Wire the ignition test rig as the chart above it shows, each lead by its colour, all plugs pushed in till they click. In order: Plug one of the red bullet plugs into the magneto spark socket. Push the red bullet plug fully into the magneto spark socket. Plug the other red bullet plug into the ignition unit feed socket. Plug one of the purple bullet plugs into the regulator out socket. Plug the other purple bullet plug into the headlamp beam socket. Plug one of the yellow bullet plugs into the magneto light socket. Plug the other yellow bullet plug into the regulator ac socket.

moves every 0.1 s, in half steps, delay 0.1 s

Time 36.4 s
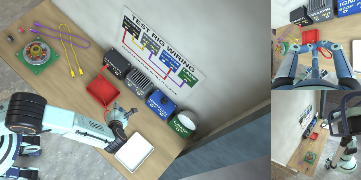C568 R535825343514572568518566427003t500495640i511503643m489504642e459725308

R560524483510536505500
R560530485511536507500i465490469
R563538486511536507500t500508495m532490475
R564544488511534507500
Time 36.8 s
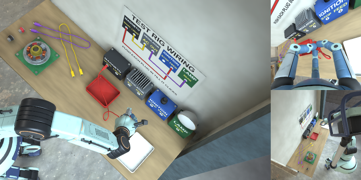C568 R549830339530567568495572431003t500495640i511503643m489504642e465731306

R567548491511536507500
R568550493511536507500
R566550496511532507500i464490468
R563548497510528505500t501507496
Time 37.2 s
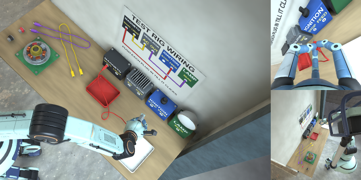C568 R564840336543564564473576441003t500495640i511503643m489504642e474740305

R556544501508524504500
R548540509507518502500
R542538517504512501500
R538536523503508501500i464490467
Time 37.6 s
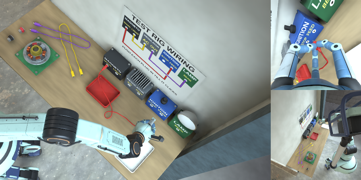C568 R576850336552562559461579452003t500495640i511503643m489504642e482751306

R529528522
R519520519
R510510509t501506497
R503504503i463490467
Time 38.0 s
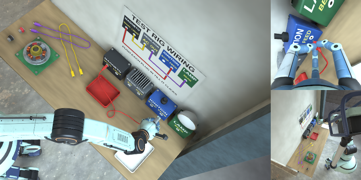C568 R583856341553561558459579455003t500495640i511503643m489504642e486759309

Rm533490474
Ri463490466
R501500502
R507498508t501506497
R511498513t501506497
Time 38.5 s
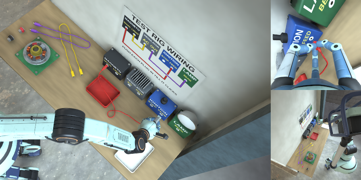C568 R583857341553561558459579455003t500494640i511503643m489504642e486759309

R508504512t501506497
R504506511t501506497
R501506508i463490465
R500506506t501505497
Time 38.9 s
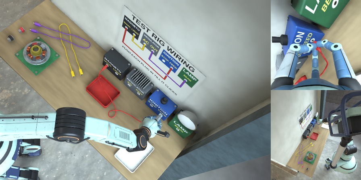C568 R585857343553561558459579455003t500494641i511503643m489504642e487761310

R505504507t501505497
R507500508t501505497
R506502506i463491467
R504502505t501505498i464491468
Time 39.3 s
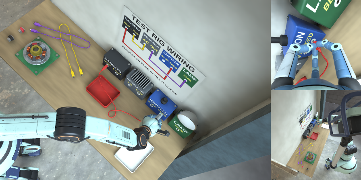C568 R586858345553561558459579455003t500494640i511503643m489504642e488761311

Rt501505498i463491467
hold
R504502505t501504498
R509500507t501504498m533491474
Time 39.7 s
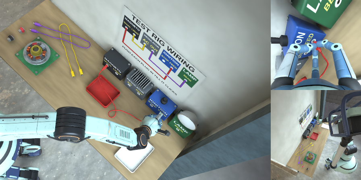C568 R586858345553561558459579455003t500494641i511503643m488504642e488761311

R513500512t501504498
R514500514t501504498m533491475
R514500514i464491468
R510500511t501503499
